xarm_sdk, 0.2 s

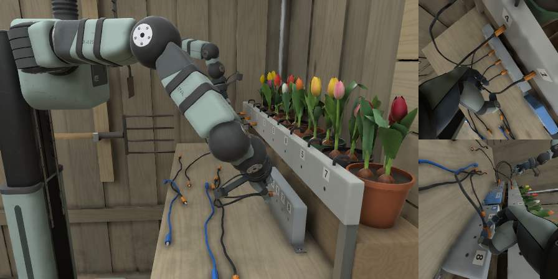R 574 -281 894, 48 13 -87, 0 99 15, 3, tips 15 27 90, 15 47 92, 5 38 52, -9 36 47. L 554 220 983, 30 -70 -65, 9 -66 75, 12, tips 14 -22 90, 14 -57 91, 6 -37 63, -8 -34 55. Base. Camera 405 -891 1198, 5 96 -26, 100 -6 -1
right.set_servo_cartesian([574.3, -280.6, 894.4, 170.5, 28.1, 175.4])
right.set_gripper_position(28)
right.move_thumb(15.5, 27.2, 89.9)
right.move_index(15.4, 46.8, 91.6)
right.move_middle(5.4, 38.1, 52.1)
right.move_ring(-8.5, 36.2, 47.0)
left.set_servo_cartesian([553.7, 220.4, 983.2, 131.2, -7.4, 16.5])
left.set_gripper_position(127)
left.move_thumb(13.9, -22.3, 90.3)
left.move_index(14.2, -57.2, 91.3)
left.move_middle(5.6, -36.7, 62.7)
left.move_ring(-8.3, -33.5, 55.1)
base.move(0.0, 0.0, 0.0)

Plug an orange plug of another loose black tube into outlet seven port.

right.set_servo_cartesian([577.2, -273.8, 870.6, 170.5, 26.4, 177.2])
right.set_gripper_position(0)
right.move_thumb(16.0, 39.2, 83.9)
right.move_index(18.6, 35.2, 84.1)
right.move_middle(5.5, 37.9, 52.7)
right.move_ring(-8.5, 35.7, 46.3)
left.set_servo_cartesian([553.7, 220.3, 983.2, 131.2, -7.4, 16.5])
left.set_gripper_position(128)
left.move_thumb(13.8, -22.4, 90.3)
left.move_index(14.5, -57.7, 91.3)
left.move_middle(5.6, -36.7, 62.8)
left.move_ring(-8.3, -33.8, 55.0)
